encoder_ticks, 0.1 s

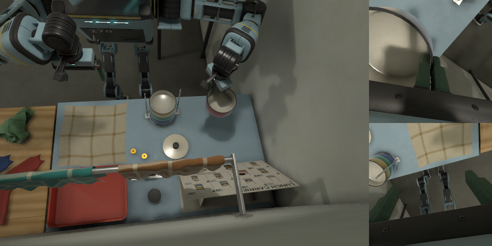R joints 131 17 -67 96 -72 115 -95, 429 -55 398, 0 0 -100, 0 -100 0, 110. L joints 143 80 -102 117 100 -101 -28, 401 421 260, 0 0 -100, -90 -44 0, 4. Torso joints 404. Base. Camera 872 187 1106, -35 11 -93, 6 99 10
3539,2247,1290,3137,1227,3358,968,110,3675,2964,888,3374,3186,903,1733,4,404,0,0,2048

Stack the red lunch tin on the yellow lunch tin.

3538,2247,1289,3137,1227,3358,967,110,3707,2930,905,3423,3241,885,1777,0,404,0,0,2048
